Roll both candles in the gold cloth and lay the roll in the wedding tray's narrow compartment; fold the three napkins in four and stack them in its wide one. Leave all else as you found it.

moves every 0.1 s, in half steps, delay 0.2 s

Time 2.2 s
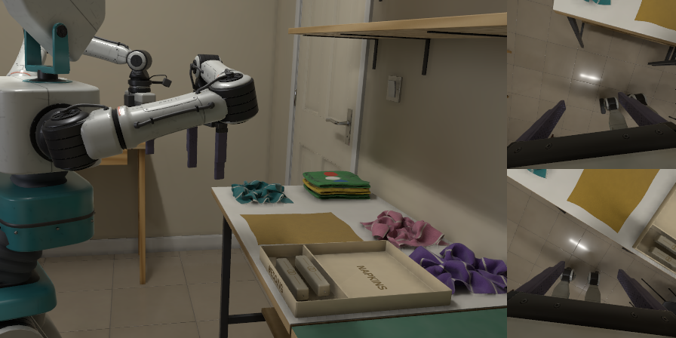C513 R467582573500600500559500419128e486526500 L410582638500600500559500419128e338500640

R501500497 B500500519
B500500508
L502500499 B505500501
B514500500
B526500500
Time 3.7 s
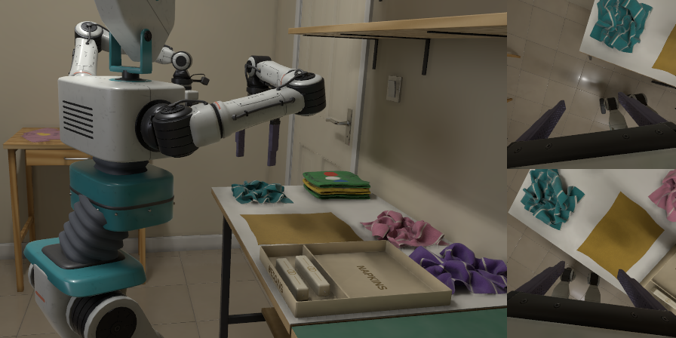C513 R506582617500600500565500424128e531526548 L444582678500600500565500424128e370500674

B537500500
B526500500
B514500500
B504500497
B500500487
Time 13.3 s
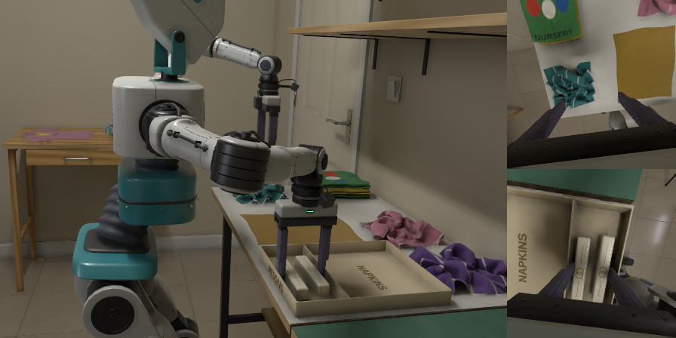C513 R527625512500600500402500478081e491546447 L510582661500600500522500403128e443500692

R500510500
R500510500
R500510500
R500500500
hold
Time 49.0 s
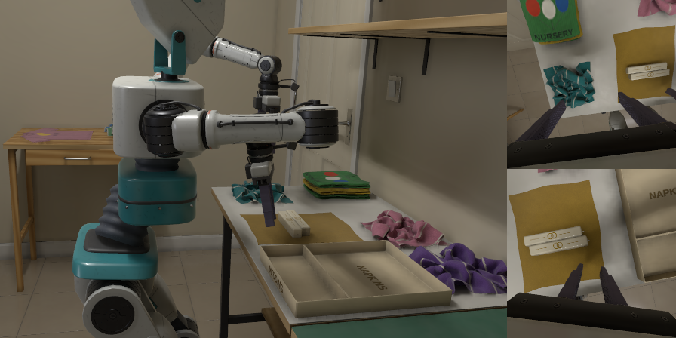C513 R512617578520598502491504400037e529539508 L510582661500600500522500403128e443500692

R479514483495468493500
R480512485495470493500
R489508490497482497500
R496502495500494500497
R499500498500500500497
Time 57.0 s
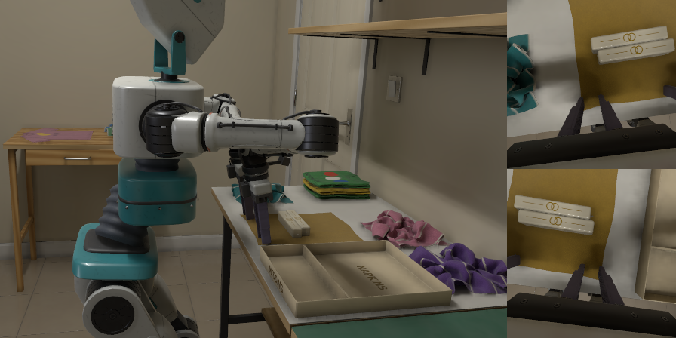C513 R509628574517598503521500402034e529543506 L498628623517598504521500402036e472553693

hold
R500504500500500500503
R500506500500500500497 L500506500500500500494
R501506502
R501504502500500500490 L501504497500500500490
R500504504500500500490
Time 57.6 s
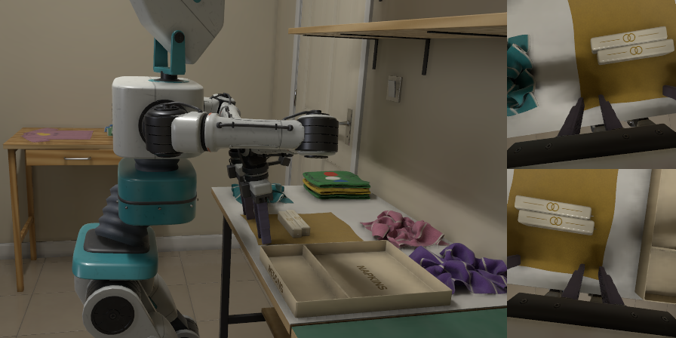C513 R509628574517598504521500402036e529543506 L498628623517598504521500402036e471553693

R500506504500500500490 L500504496500500500490
L499506498500500500494
R499504503500500500490 L501506497500500500490
R499506503 L499506498
R499506503498500501496 L499506498501500502494
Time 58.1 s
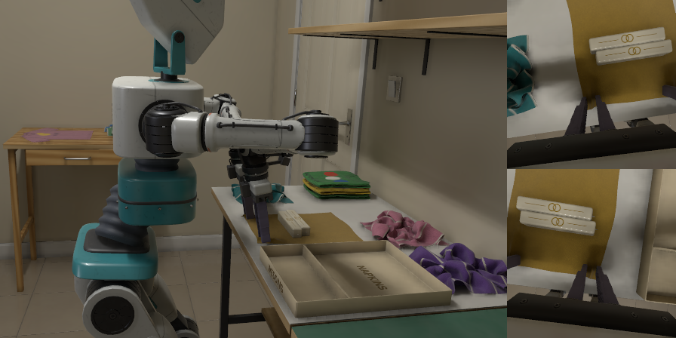C513 R509628575517598504521500402015e529543507 L499628622517598504521500402016e472554693

L500506496
R501506502500500500497 L500506496500500500497
R499504503
R501504502500500500495 L497506499501500502495
R501506502 L499506498
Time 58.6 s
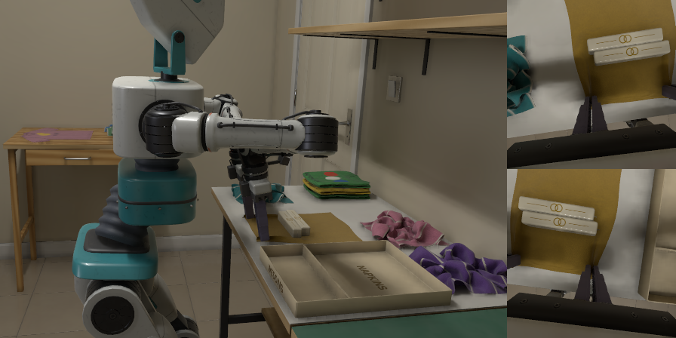C513 R509628576517598504521500402006e529544508 L499628621518598504521500402004e473554692

R502506499498500501500
hold
hold
R499504498
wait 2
R504492498497500508500 L501492502499500507500
R508478499496500515500 L503478503496498515500
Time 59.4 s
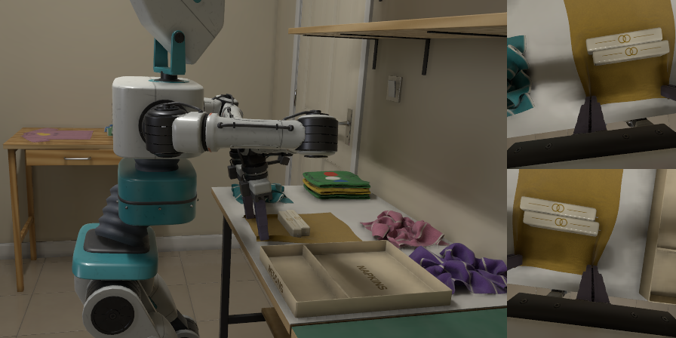C513 R508628577517598504521500402002e529544509 L499628620517598504521500402002e474554691

R511470500495500518500 L509470505495498519500
R513470501495500518500 L512470503497500519500
R513470501495500519500 L513472505497500519500
R513472501495500519500 L513472505497500519500
R516478502496500515500 L515476504498500516500
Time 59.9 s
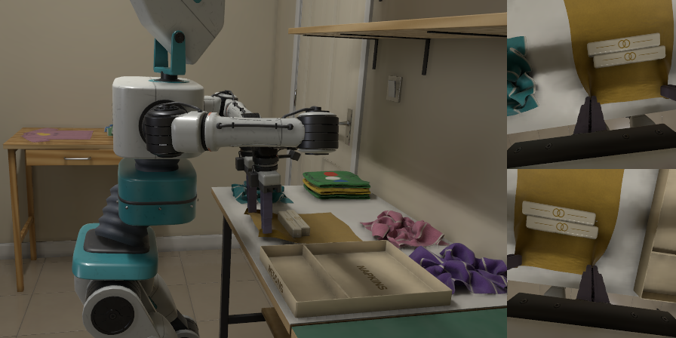C513 R511621577503600500522500402002e529541505 L501621621503600500521500402002e474550691

R518482501495500513500 L515482504498500516500
R518484501496502515500 L518484505498500516500
R516486502496500515500 L518484505497500514500
R516486502496500515500 L516484506497500514500
R517486504496500515500 L516484506497500514500
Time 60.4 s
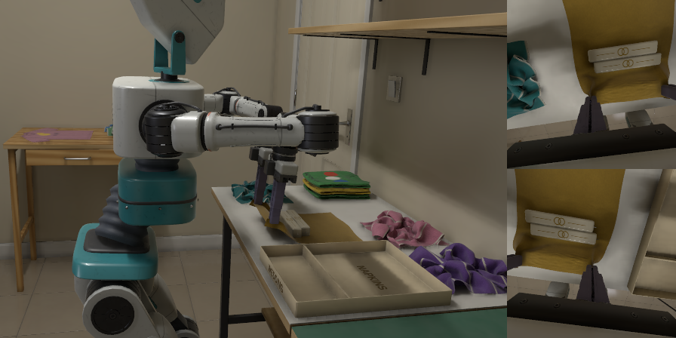C513 R515615578487599497521500402002e529541505 L505616622487599497522500402002e477548689

R520488502495500513500 L519488505497500514500
R520492502497500512500 L522492506498500516500
R521492504497500514500 L520492506500500515500
R523492503496500515500 L520492506499500513500
R523492503496500515500 L522492506497500514500
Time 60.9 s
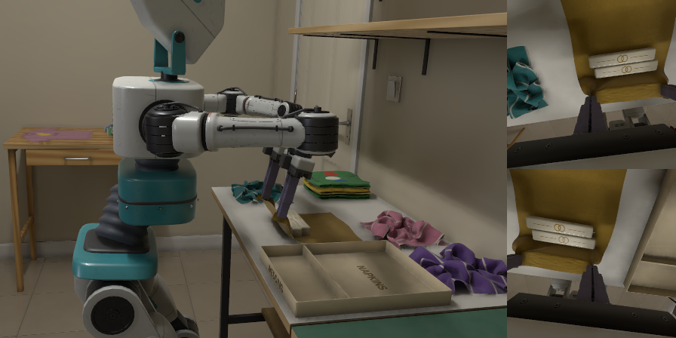C513 R520612579474596494522500402002e529543509 L511612623473596494522500402002e482548685

R521494504496500515500 L522494506497500514500
R523500503496500515500 L523498508498500516500
R526504504496500515500 L525504507496500517500
R528506505496500517500 L527508508496500517500e528502464
R528508505495500518500 L527510508498502516500e525494463
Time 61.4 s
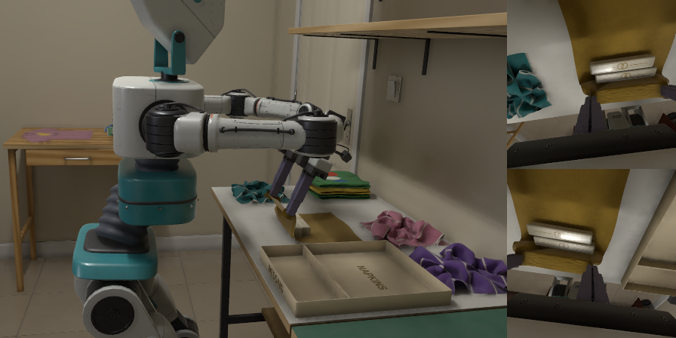C513 R525610580461591492522500402002e530545514 L516610624461592491522500402002e486549680

R525514502496500515500 L522512506498500516500e523490464
R519518503497500512500 L518516505497500514500
R518520501496500511500 L518518505498500512500
R516516502496498511500 L515518504498500512500
R509512500 L511512504
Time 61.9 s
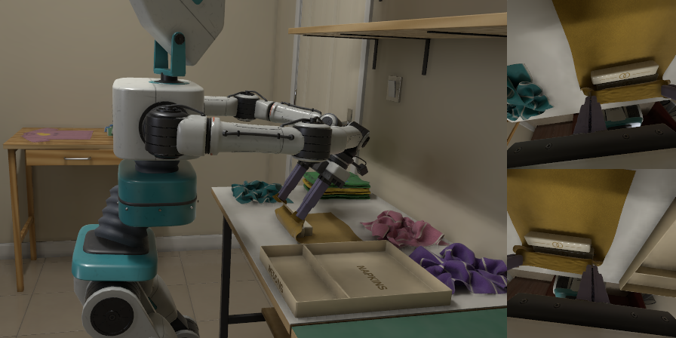C513 R533614582446583489521501402002e528551528 L523614625446583487522499402002e494550668

R504506500498500501500
R502500499
hold
hold
R503500497499500498510 L501500502503500501510
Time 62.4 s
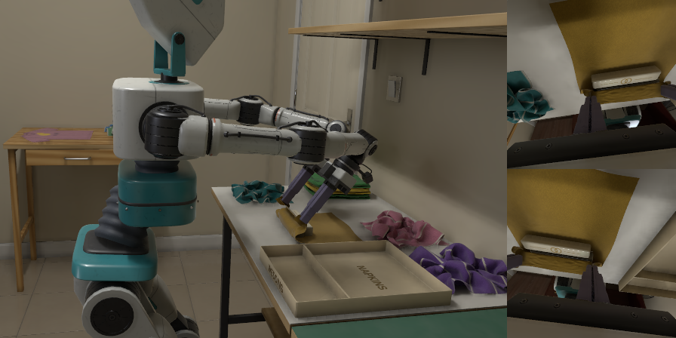C513 R534616582442581487522500402002e527553532 L524616626443581487522499402002e495552665

R503500497499500498518 L503500503503502501518e504490489
R506500498 L504500505
R506500498498500501523 L504502505502500499519
R503500501 L503502503
R503498501500500500505 L504500500499500498505
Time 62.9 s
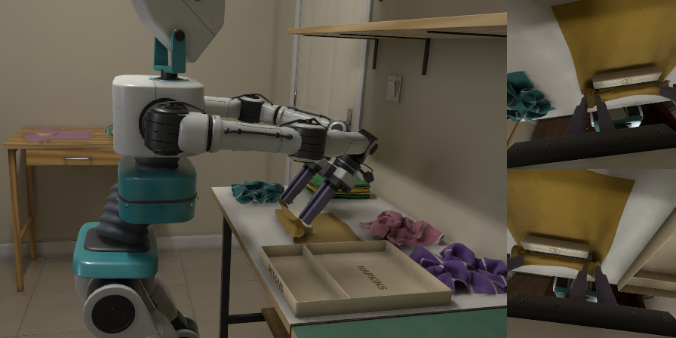C513 R535616582443581487522500402025e527552533 L525616627442581488521501402025e496551663

R503500501 L504498500
R505500502501500497500 L505498502
R512496503501500493500 L512496503502500495500
R520492502502500490504 L519492505502500490504
R524490500502500488500 L522490506503500488500
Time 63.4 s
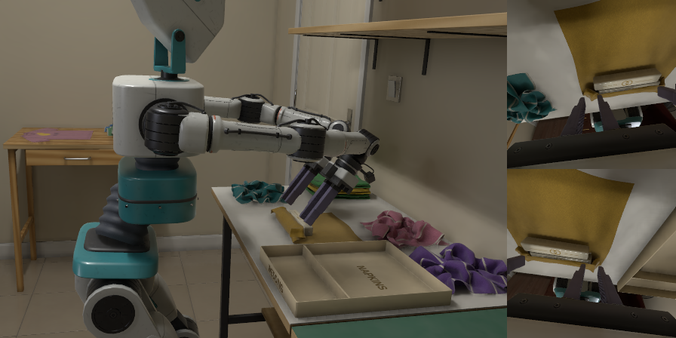C513 R536616582443581487522500402030e527552533 L526616627443581488521500402030e496550663

R525490502502502488500 L523490508503500488500
R525490502503500488500 L523490508503500488500
R527490501503500488500 L526490509503500488500
R537492504505500481500 L534492509505500481500
R544492505506500473503 L544492511506500473503
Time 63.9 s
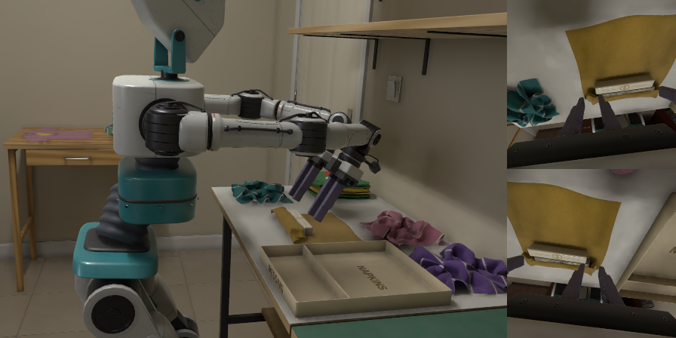C513 R544612582454588489521499402034e528547532 L533613629453588491521501402034e496546664

R548490505506500469500 L549492512506500469500
R550492504506500469500 L549492512506500469500e492474517
R551492506507500471500 L549490512505500472500
R551494506507500471500e502476480 L549492512505500472500
R553506507506500473500 L551506513506500473500
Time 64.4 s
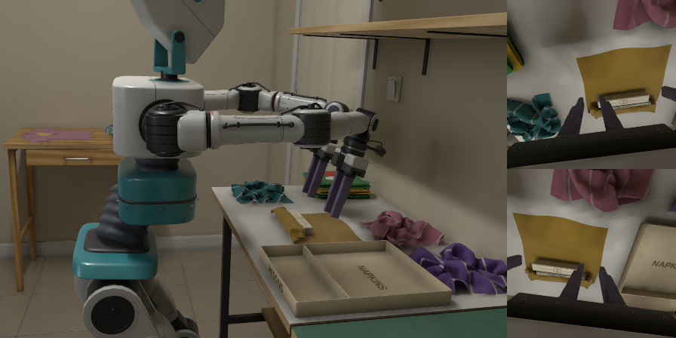C513 R555611584476597494521499402037e529542527 L545611632476597496521501402037e494542667

R555520511505500481500 L554522514504500479500
R556530513504500483500 L558532512504500483500
R553528512504500483500 L553528512504500483500
R531516506503500488500 L531516506503500488500
hold
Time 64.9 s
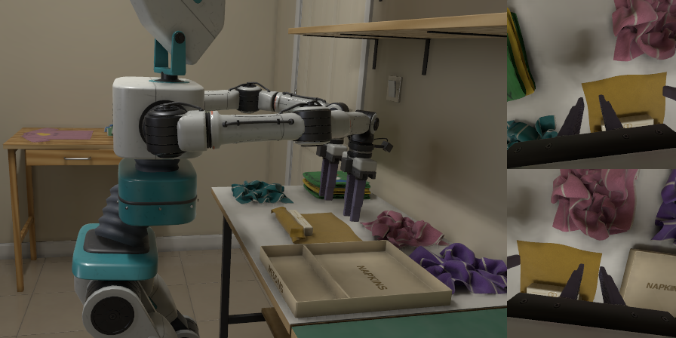C513 R570615587497600499521499402037e529541526 L559615635496600500521501402037e494542668

R502500499
hold
R496500500500500500510 L501500502
R470494500501500493500
R443486499503500486500
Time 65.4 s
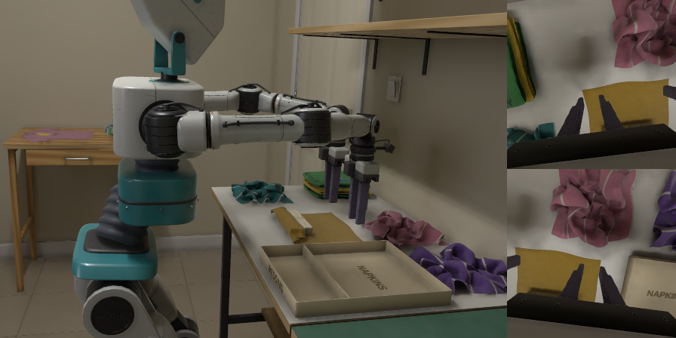C513 R573616587500600500521500402037e529542526 L562616636500600501522501402037e494543667

R424482496504500483522
R413482496505500481500
R405480498505500481513
R403480498505500481500
R412486503506500478507
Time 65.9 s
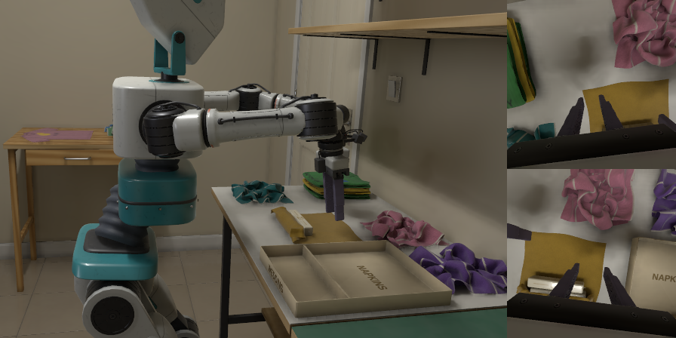C513 R555612586516599503521500402068e529536513 L562616636500600501522501402037e494543667

R427500518506500478500
R437510530505500476508
R440512533505500476500
R442510532505500476507
R444512531505500476500
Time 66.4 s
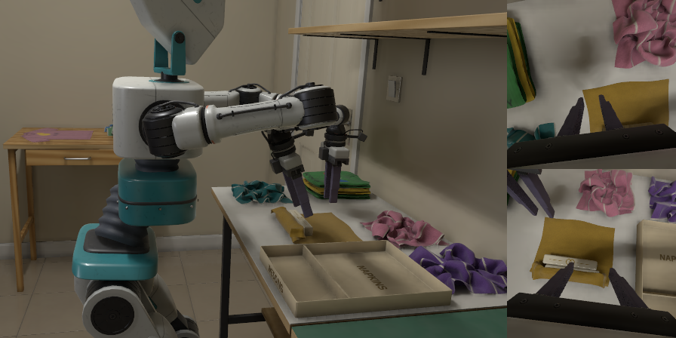C513 R534611590538592508521500402085e528530513 L562616636500600501522501402037e494543667

R442512532505500476508
R442512532505500476500
R452514525506500478500
R477520512504500485500
R494524502502500490500
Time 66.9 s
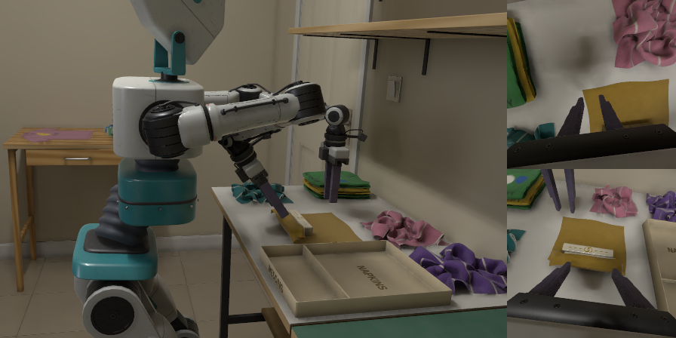C513 R518614599558581512521500402100e525530535 L562616636500600501522501402037e494543667

R502526499501500493500
R500526500501500493500
R500526500501500493500
R497526499501500493500
R497526499501500493500
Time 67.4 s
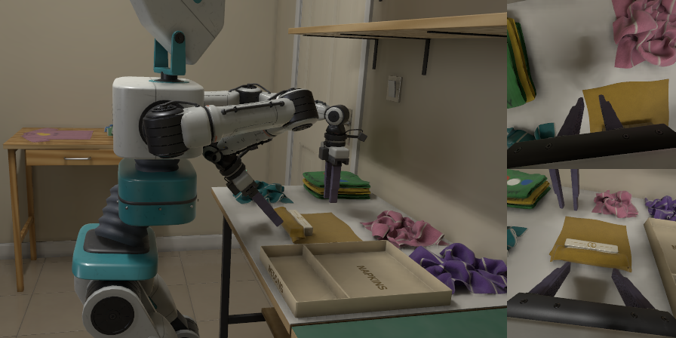C513 R517621600566574514521500402100e522536546 L562616636500600501522501402037e494543667

R500520500501500493500
R500510500
hold
hold
R507500501
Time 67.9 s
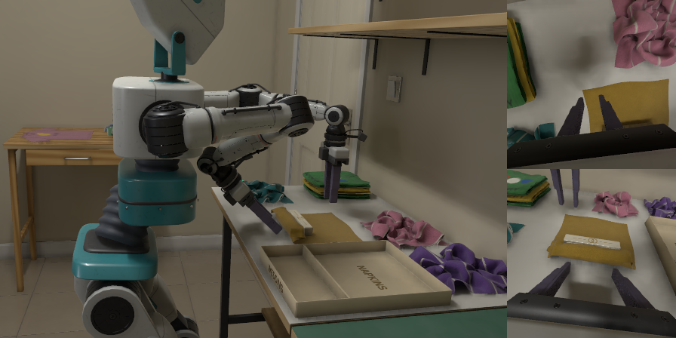C513 R516625600569571515521500402100e520539550 L562616636500600501522501402037e494543667

R512502502
R514502503500498500500
R514500503
R514500503
R512500503
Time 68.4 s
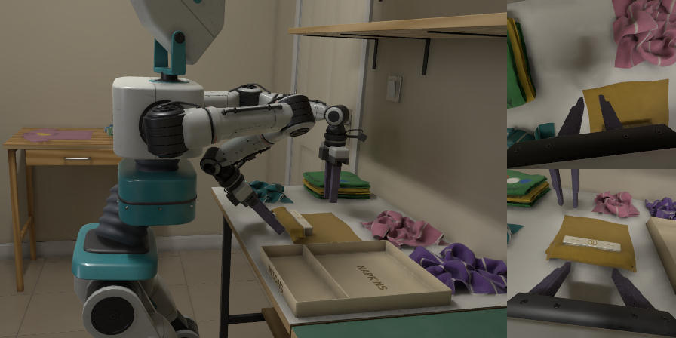C513 R519626600569571515521500402100e521539549 L562616636500600501522501402037e494543667

R510496502
R509492500
R507492501
R507492501
R505488502
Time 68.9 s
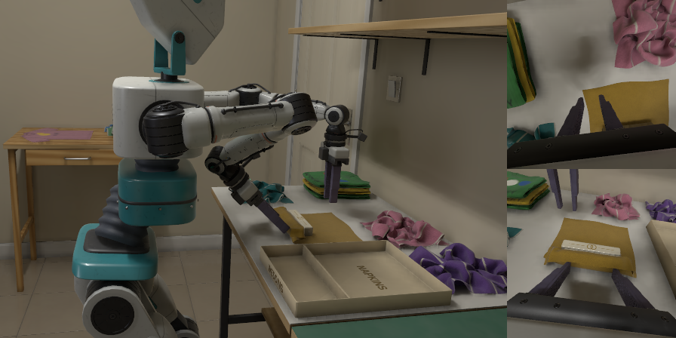C513 R522624601569571515522500402100e522537546 L562616636500600501522501402037e494543667

R504484500
R503482501
R505484502
R510486502
R514488503
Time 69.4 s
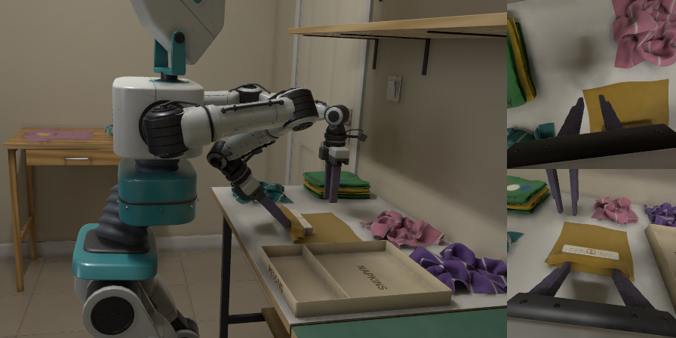C513 R523621601569571515522500402100e522535545 L562616636500600501522501402037e494543667

R514488503
R517488504
R519492505
R524498505
R526500504
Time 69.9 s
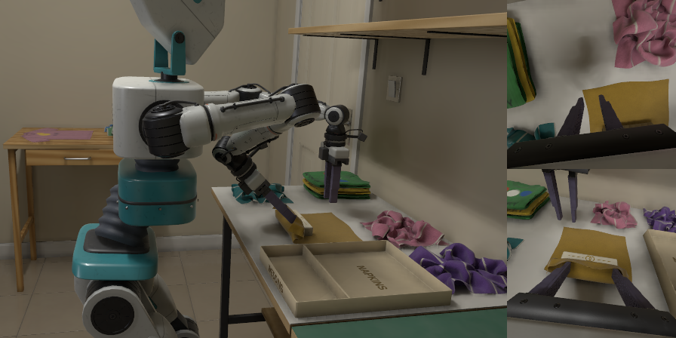C513 R527617602569571515521500402100e523532543 L562616636500600501522501402037e494543667

R524500505
R524500505
R526500504
R524502505
R519502505
